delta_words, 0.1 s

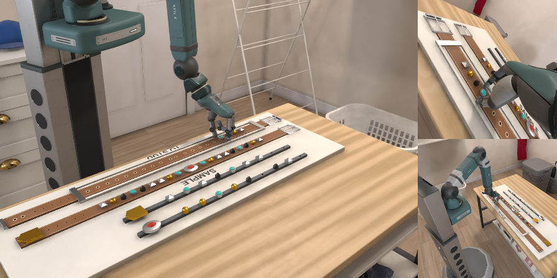R 41 626 1201, 1 100 -1, 88 -1 -48, 16, tips 15 25 124, 16 68 126, 7 43 72. Base. Camera 1382, 0 47 88, 100 0 0

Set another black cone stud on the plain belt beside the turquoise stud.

R up 1 close 1t500502500i500501500m499501502
